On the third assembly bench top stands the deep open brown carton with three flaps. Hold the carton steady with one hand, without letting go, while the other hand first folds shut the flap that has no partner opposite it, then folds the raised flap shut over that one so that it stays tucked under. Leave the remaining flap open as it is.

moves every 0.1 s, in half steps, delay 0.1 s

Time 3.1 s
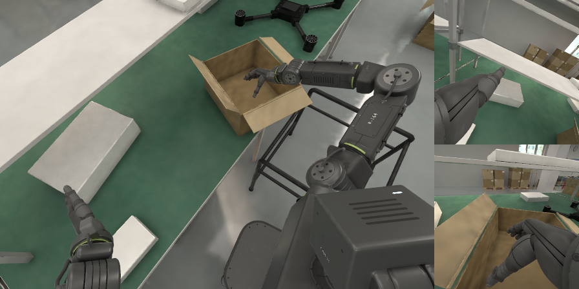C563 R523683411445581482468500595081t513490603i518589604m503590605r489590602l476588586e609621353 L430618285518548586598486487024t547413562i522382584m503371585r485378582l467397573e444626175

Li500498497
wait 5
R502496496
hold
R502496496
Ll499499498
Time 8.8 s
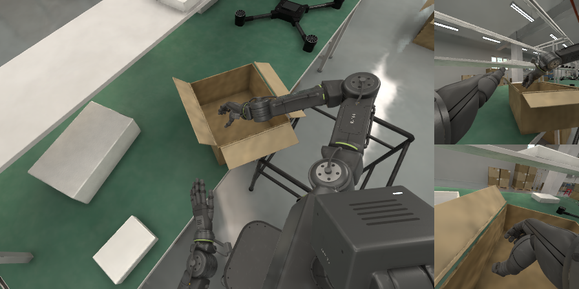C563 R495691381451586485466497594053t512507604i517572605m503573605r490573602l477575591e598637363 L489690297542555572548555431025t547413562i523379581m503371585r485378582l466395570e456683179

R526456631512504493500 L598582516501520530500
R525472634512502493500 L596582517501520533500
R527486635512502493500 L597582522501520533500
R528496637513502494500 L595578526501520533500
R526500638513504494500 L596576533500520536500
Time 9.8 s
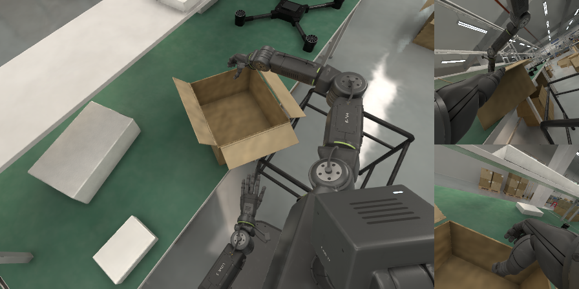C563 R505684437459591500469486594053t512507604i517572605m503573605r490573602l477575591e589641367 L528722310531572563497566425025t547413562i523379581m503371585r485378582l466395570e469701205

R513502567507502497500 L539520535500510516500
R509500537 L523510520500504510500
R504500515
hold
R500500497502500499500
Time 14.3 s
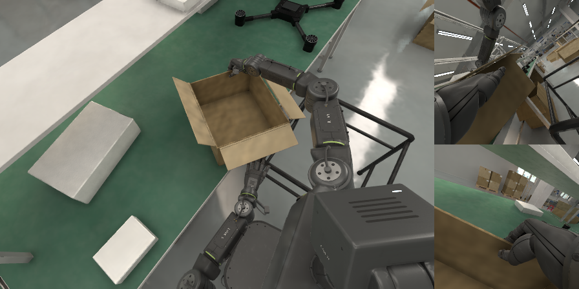C563 R502702449462592505469482593001t513530604i518543606m503544605r490544603l477546592e575650370 L530727333523575562481566427025t547413562i523379581m503371585r485378582l466395570e473697229

L506436482
L506426482497500500500
L506416488e455438531
L502410496497502500500m501500500e456424541
L498406510496502501500
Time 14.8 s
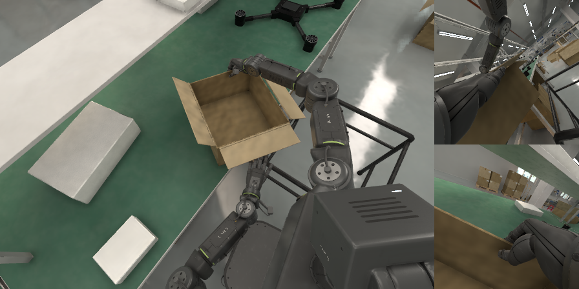C563 R502702449462592505469482593001t513530604i518543606m503544605r490544603l477545592e575650370 L531715330523576561482565426025t547413562i523379581m503371586r485378582l466395570e465690231

L489410527496502501500
Rm501498499 L483416542493502501500e480426549
L475428558493502501500e494442546
L470444571492502499500e505454545
L464466580492502499500r500498498e514462546
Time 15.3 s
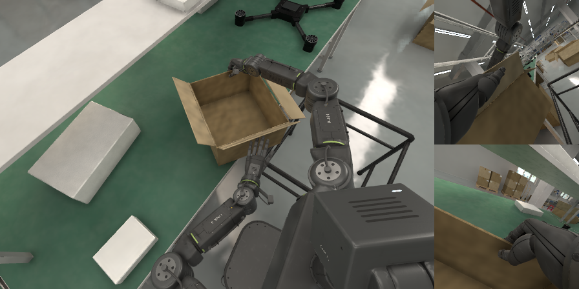C563 R502702449462592505469482593001t513530604i518543606m504544605r490544603l477545592e575650370 L529697337524578557480562424025t547413562i523379581m504371586r485380583l466395570e459674241

L463486584489502499500e522468546
L463510579489502499500r500498498e526476546
L468526569487500497500e531484542
L475536551489500499500r499499498e529494533
L482538535489500499500r499500500e526498526
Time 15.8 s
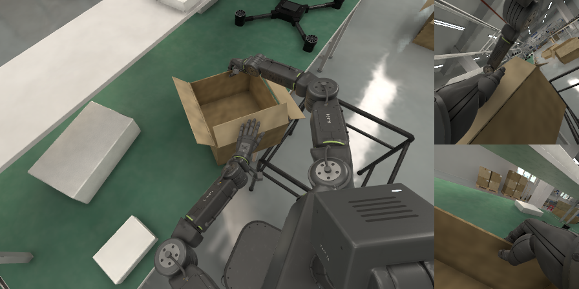C563 R502702449462592505469482593001t513531604i518543606m504544605r490544603l477545592e575650370 L521696353526583550479555419025t547413562i523379581m504371586r486377581l466395570e463667250

L488536520492500499500e521502519
L493530511494500499500r499501501e516502513
L495526504494500499500l500501501e512504508
L498520501r500501501e511506507
L499518498496500501500e511510504
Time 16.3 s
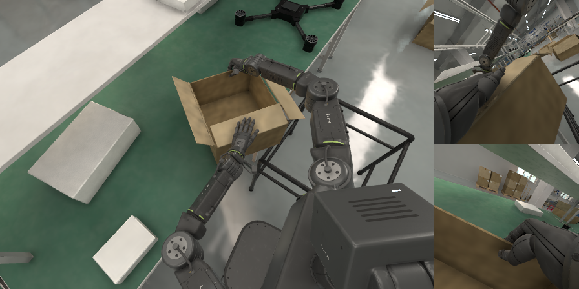C563 R502702449462592505469482593001t513531604i518543606m504544605r490544603l477545592e575650370 L519703359527585545479550416025t547413562i523379581m504371586r485378581l467395570e467667254

Rt502515495i499491496m499498500r500496498l501498499 L500516497
L502516496l500501501
L502516496
Ll500502502e508514501
hold
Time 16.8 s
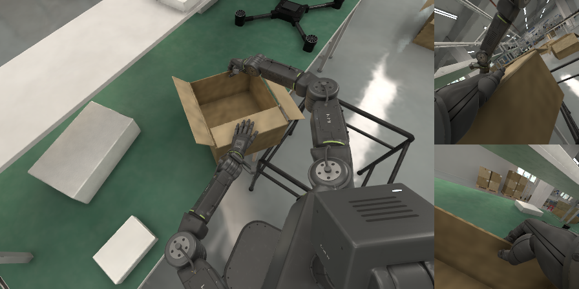C563 R502702449462592505469482593001t513530604i518543605m503544606r489543602l477545592e575650370 L518707359526586543479549415025t547413562i523379581m504371586r485378582l466396571e468670254

hold
Rt502516494r501496498l500499500 Ll500503503
Lr500501501
hold
L499494493
L497480487e494504492
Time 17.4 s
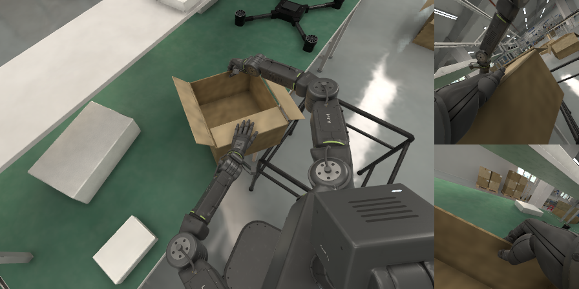C563 R502702449462592505469482593001t513530604i519543606m503544606r489543602l477545592e575650370 L518707359526586543479549415025t547413562i523379581m504371586r485378581l466396570e469671253

L485468466500500500500
L470460437503500500500l500502502
L450464409505500503500l500499500
L435472391507502505500l500499499
L423486385507502505500l500499499
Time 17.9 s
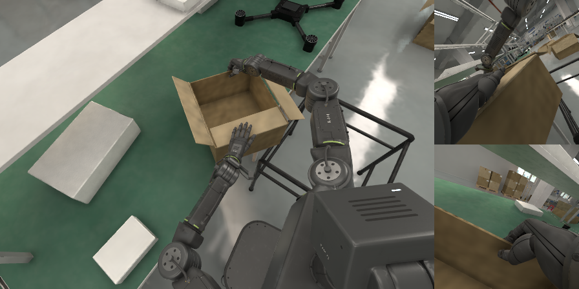C563 R502702449462592505469482593001t513530604i519543606m503544606r489543602l477545592e575650370 L514702351525586544479550416025t547413562i523379581m504371586r485379582l466398573e462674245

L411498387507504505500
L402512397507504505500l500499499
L392520410507506505500
L382526433508506504500
L371524460508506504500
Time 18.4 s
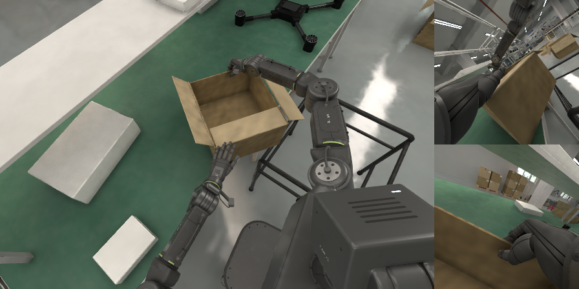C563 R502702449462592505469482593001t513530604i519543606m503544606r489543602l477545592e575650370 L496702330523585548475553419025t547413562i523379581m504371586r485379582l466397572e448671222

L365516498507506502500e471356528
L367502535508506504500e496356575
L381486565508508504500e521390606
L395472587507508505500e539434609
L431460589505508503500e544470596
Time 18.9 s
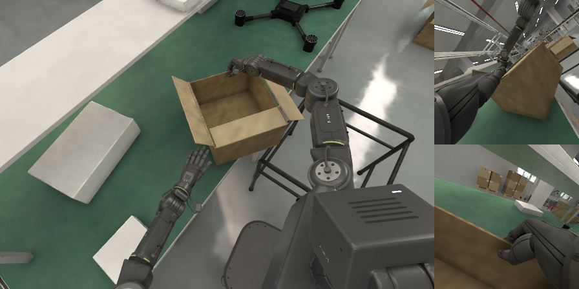C563 R502702449462592505469482593001t513530604i519543606m503544606r489543602l477545592e575650370 L470705331524582552470557424025t547413562i523379581m504371586r485379582l466397571e443646227

L473450575e535490569
L515446554503504503500
L542448536503502503500
L563456524503502503500i500502501
Rt501515494 L580466520504502505500
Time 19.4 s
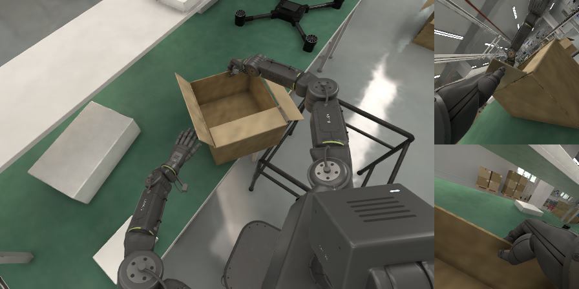C563 R502702449462592505469482593001t513530604i519543606m503544606r489543602l477545592e575650370 L463696345525581553466558426025t547413562i522380582m504371586r485379582l466397571e449640240

R500498497 L590482520501502507500i500500499
L596500520499502508500i501498497
L592518518498502510500i502497497e518534522
L581534514498500510500e518548522
L563542508498500510500i502498498e517548517
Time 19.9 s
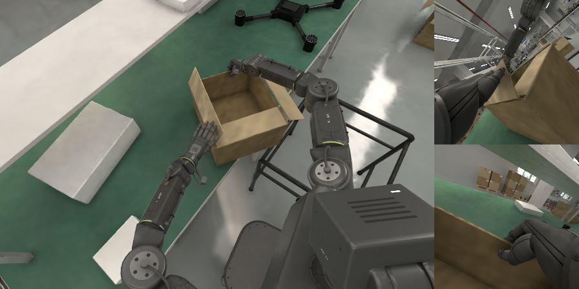C563 R502702449462592505469482593001t513530604i519543605m503544606r489543602l477545592e575650370 L481694350522582552462557427025t547413562i521380581m504371586r485379582l466397571e451641244

Rm501498499 L545542502496498508500i502500500
L533538499495500507500
L522532498497500505500
L512526496497500505500
L509522495i501501501
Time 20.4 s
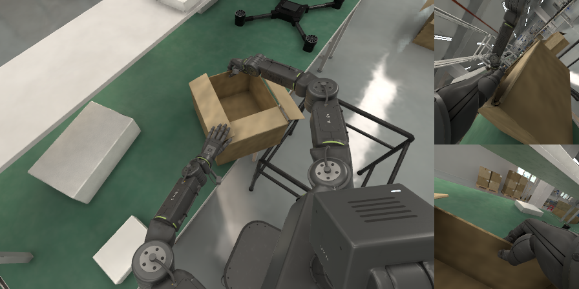C563 R502702449462592505469482593001t513530604i519543605m504544606r489543602l477545592e575650370 L490702352517585550460552425025t547413562i523378580m504371586r485379582l466397571e454649246

L506518495498500504500
L505518496i500501502
L502516496
L502516496
L502512496i501500500
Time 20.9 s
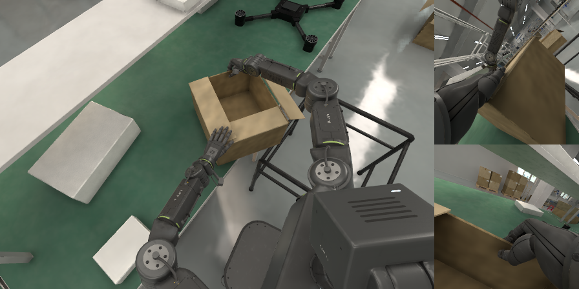C563 R502702449462592505469482593001t513530604i519543605m504544606r489543602l477545592e575650370 L491707352515586549459551424025t547413562i523378580m504371586r485379582l466397571e455651247

L500508497i500501501
L500504497t499500501
Li500502502
Rr501495498l501498499
Li500503503m500501502
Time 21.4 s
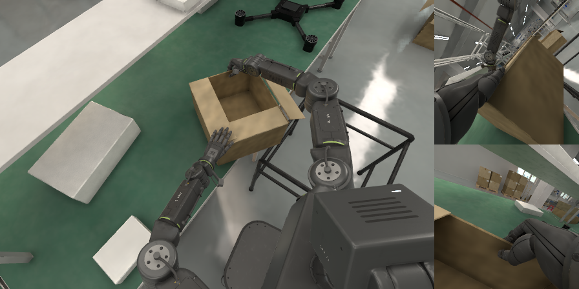C563 R502702449462592505469482593000t513530604i519543605m504544606r489543602l477545592e575650370 L491708351515586550459551424026t546412562i523378579m504370585r485378582l466397571e455653247

L500500497i500504504
L501486494
L500472487498498501500t500501502m500503503
L500458462i501504504m500501501
L499454432497496500500t501500500i500501501m500500499
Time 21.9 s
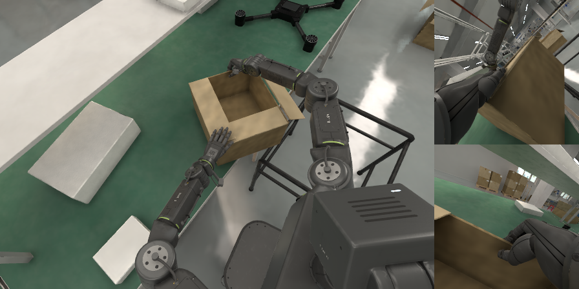C563 R502702449462592505469482593001t513530604i519543605m504544606r489543602l477545592e575650370 L491706351515586549459551424024t546413563i522381582m504372588r485379582l466397571e454652246

L494462400496496498500i500499499
L487480382493496498500m500499499
L477512380492496496500
L468544390489494496500t501500500i500499499
L461578416488494494500i500499499
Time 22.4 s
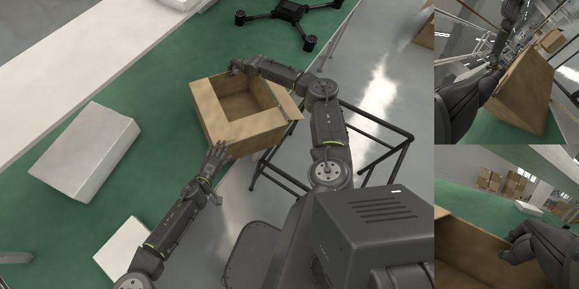C563 R502702449461592505469482593001t513530604i519543605m504544606r489543602l477544592e575650370 L488702331514587547462548421025t547413563i523381582m504371586r485379582l466397571e445649230

L456600445489494496500
L458608477491496495500t499499500
L462602500492496496500
L470580511
L480556514497496500500t499499500
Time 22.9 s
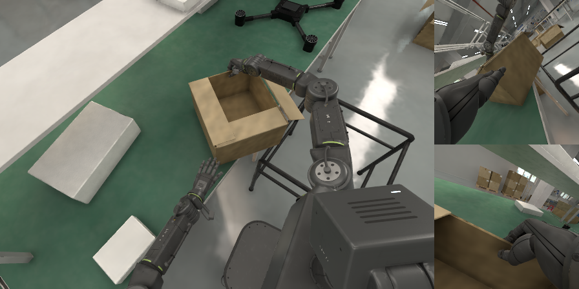C563 R502702449462592505469482593001t513530604i519543605m504544606r489543602l477544591e575650370 L480722323515590541467544417025t547413563i523380581m504371586r485379582l466397571e444658222

L489530509
hold
Lt501500500
Lt501500500
hold
Lt499500500
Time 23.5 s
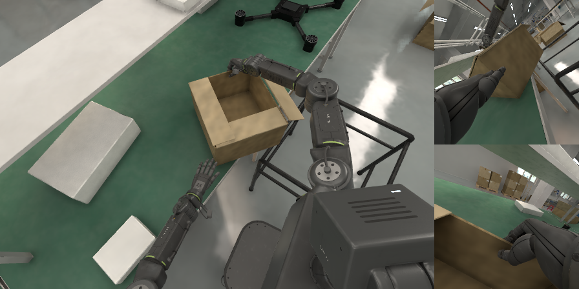C563 R502702449462592505469482593001t513530604i519543605m504544606r489543602l477544591e575650370 L478727325515590541468543416025t547413562i523380581m504371586r485379582l466397571e446662225

Rt500508498i499496499m500499500r501498499l501500500
Rt499500500i500499500m500499500r500500501l500501500
Rt500499500i500501500m500501500r500501500
Rt500499500i500501500m500502500r500502500l500502500
Rt500498500i500503500m500503500r500503500l500502500
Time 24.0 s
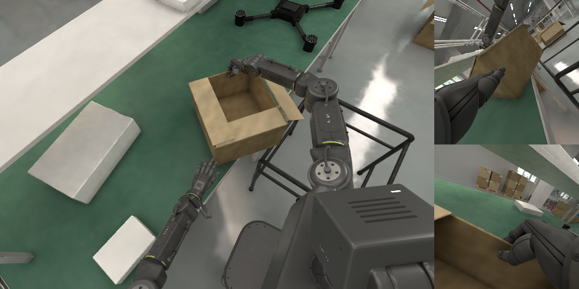C563 R502702449462592505469482593004t513528605i519544606m504544606r489544603l477545591e575650370 L478727325515590541468543416025t546413562i523380581m504371586r485379582l466397571e446662225

Rt500498500m500503500r500503500l500503500
Rt500492499i500511499m500510499r500512500l500509500
Rt500488499i500513499m500514499r500515500l500512500
Rt500484500i499517500m500517500r500518499l500518500
Rt500482500i499519500m500518500r500518499l498520500
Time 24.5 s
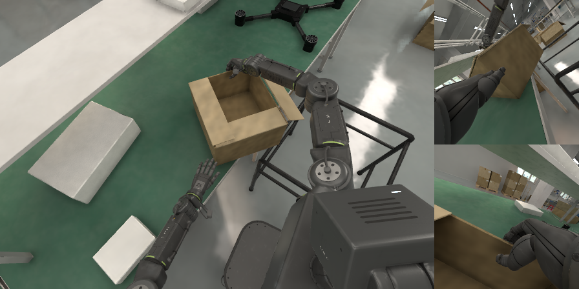C563 R502702449462592505469482593024t513519604i519555605m504556605r489557603l477556592e575650370 L478727325515590541468543416025t547413562i523380581m504371586r485379582l466397571e446662225

Rt500481500i499520500m500517500r500514500l499519499
Rt500481500i500520500m500519500r500517500l500516497
Rt500484499i500515500m500519500r500516500l501513495
Ri500509500m500514500l501509496
Ri500506499r500508500l500507496
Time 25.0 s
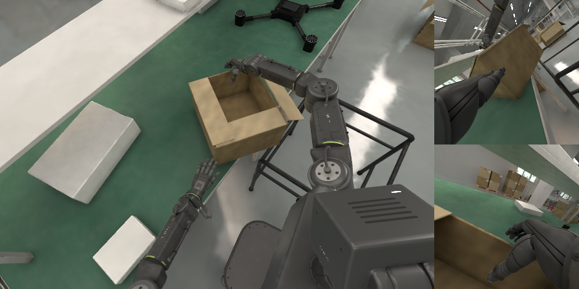C563 R502702449462592505469482593080t513492604i518585606m504585606r489583603l477583588e575650370 L478727325515590541468543416025t547413562i523380581m504371586r485379582l466397571e446662225

Rr500505500
hold
hold
R503490497
R507478499l500499501
R514460502
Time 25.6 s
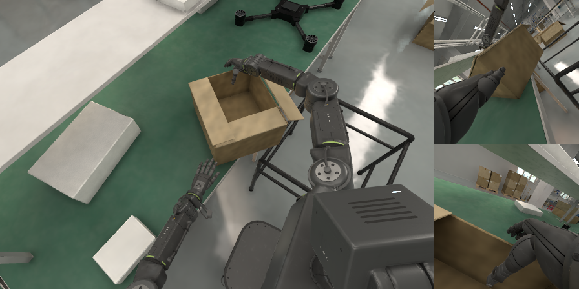C563 R502702449462592505469482593081t513490603i518589604m504589605r489590602l476588585e575650370 L478727325515590541468543416025t547413562i523380581m504371586r485379582l466397571e446662225

R518444503l500500501
R522432505
R524426504
R527422499
R529418485
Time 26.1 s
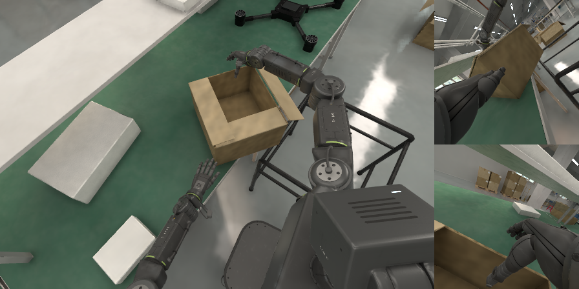C563 R505692451462592505469482593081t513490603i518589604m504589605r489590602l477587587e579647370 L478727325515590541468543416025t547413562i523380581m504371586r485379582l466397571e446662225

R534416465
R535418441
R535424426
R533432422500500500500
R529444431
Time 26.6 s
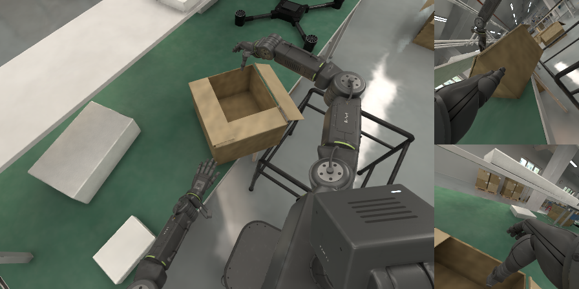C563 R512675444462592505470482594081t513490603i518589604m504589605r489590602l477586587e590640367 L478727325515590541468543416025t547413562i523380581m504371586r485379582l466397571e446662225

R520458445
R514472463
hold
hold
hold
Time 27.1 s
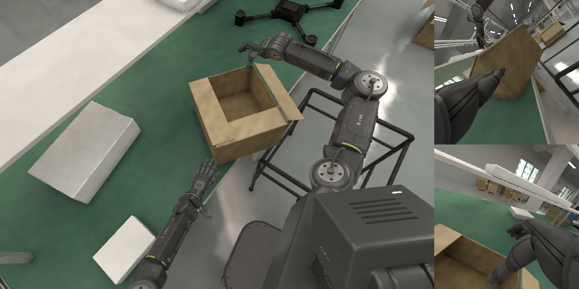C563 R516667434462592505470482594081t513490603i518589604m504589605r489590602l477586587e599635362 L478727325515590541468543416025t547413562i523380581m504371586r485379582l466397571e446662225

R501498494
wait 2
L503498507
L505496516
L509496527
L511496530
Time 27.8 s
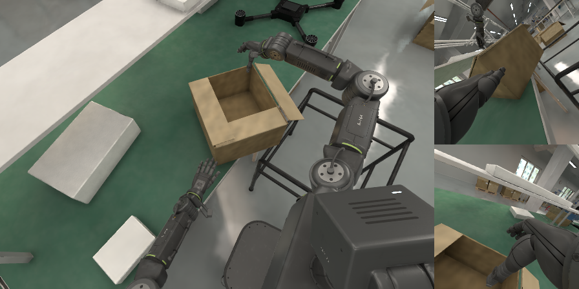C563 R516667433462592505469482594081t513490603i518589604m504589605r489590602l477586587e600635362 L478727326515590541468543416025t547413562i523380581m504371586r485379582l466397571e446662226

L515496529500498500500
L519496526m500499499
L524498527500498500500
L525498528500498500500
L525498528498496501500m503499499
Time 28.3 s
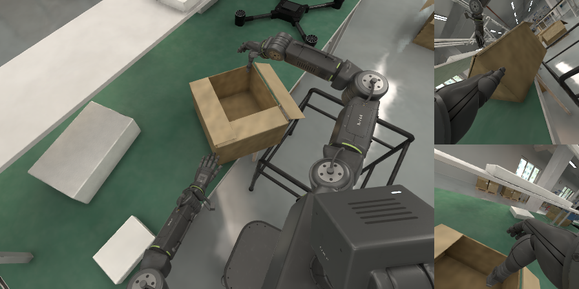C563 R516667433462592505469482594081t513490603i518589604m504589605r489590602l477586587e600635362 L481727332515590541469543415025t547413562i523380581m502371586r485379582l466397571e448663231

L524498530i499500501
L524498530500496500500m504500499
L523498528i498500500
L525498528500498500500i497500500m504500499
L524498530498498501500m504500499
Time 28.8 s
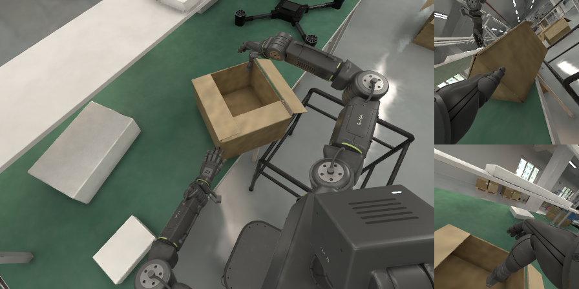C563 R516667433462592505469482594081t513490603i518589604m504589605r489590602l477586587e600635362 L485727338514590541471543414025t547413562i524380582m502371585r485379582l466397571e452665237

L525500528498496501500i497499499m504501500
R502498499 L523500528i496499498m505501500
L524500527500496500500m505500500
L525498528i496499498m505500500
L524498530501496502500i496499499
